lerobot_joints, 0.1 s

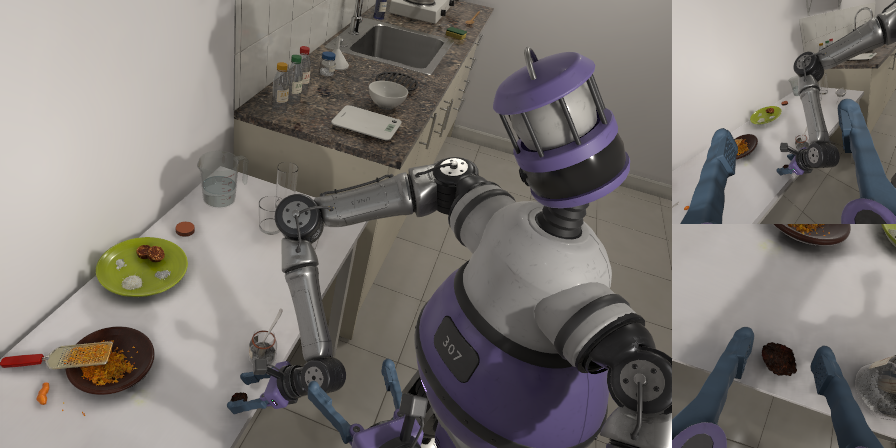R joints 73 19 -120 95 -154 92 135, 515 -190 43, 63 -48 -61, -60 -80 0, 59. L joints 38 37 -23 111 119 -63 136, 445 92 419, -1 -100 -7, -100 1 3, 100. Torso joints 278. Camera 733 491 1067, -39 -69 -61, -91 40 12
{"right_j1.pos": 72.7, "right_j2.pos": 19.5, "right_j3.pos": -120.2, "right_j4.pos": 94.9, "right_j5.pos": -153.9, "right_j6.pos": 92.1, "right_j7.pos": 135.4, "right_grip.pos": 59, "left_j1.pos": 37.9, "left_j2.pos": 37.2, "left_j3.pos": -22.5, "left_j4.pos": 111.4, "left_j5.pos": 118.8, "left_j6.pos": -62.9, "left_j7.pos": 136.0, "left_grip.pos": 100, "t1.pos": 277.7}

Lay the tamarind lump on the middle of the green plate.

{"right_j1.pos": 71.3, "right_j2.pos": 19.1, "right_j3.pos": -120.7, "right_j4.pos": 92.1, "right_j5.pos": -155.0, "right_j6.pos": 90.0, "right_j7.pos": 135.3, "right_grip.pos": 56, "left_j1.pos": 37.9, "left_j2.pos": 37.2, "left_j3.pos": -22.5, "left_j4.pos": 111.4, "left_j5.pos": 118.8, "left_j6.pos": -62.9, "left_j7.pos": 136.0, "left_grip.pos": 100, "t1.pos": 277.7}
